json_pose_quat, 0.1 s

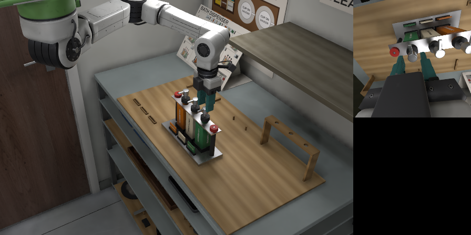R 765 -111 221, 0 0 -100, -1 100 0, 38. Base. Camera 154 -934 950, 41 68 -61, 86 -51 0
{"arm": {"position": [0.765, -0.111, 0.221], "rotation": [0.002, -0.003, 1.000, -0.002], "gripper": 0.038}, "base": [0.000, 0.000, 0.000]}

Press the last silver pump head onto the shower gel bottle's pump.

{"arm": {"position": [0.751, -0.126, 0.249], "rotation": [0.001, -0.003, 1.000, -0.002], "gripper": 0.078}}
